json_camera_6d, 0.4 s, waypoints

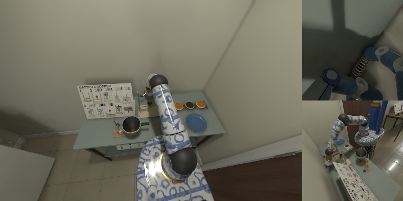R -22 -59 1065, -6 25 97, -10 -96 25, 45, tips 0 28 102, 26 13 148, -31 16 146. Base. Camera 805, 0 -63 -78
{"arm": {"position": [-0.022, -0.059, 1.065], "rotation": [-0.994, 0.080, -0.078, -0.097, -0.964, 0.249], "gripper": 0.045, "thumb": [0.000, 0.028, 0.102], "index": [0.026, 0.013, 0.148], "middle": [-0.031, 0.016, 0.146]}, "base": [0.000, 0.000, 0.000]}

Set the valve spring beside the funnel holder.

{"arm": {"position": [-0.022, -0.060, 1.065], "rotation": [-0.995, 0.078, -0.068, -0.093, -0.964, 0.250], "gripper": 0.037, "thumb": [0.000, 0.028, 0.103], "index": [0.018, 0.010, 0.147], "middle": [-0.026, 0.016, 0.148]}, "base": [0.000, 0.000, 0.001]}
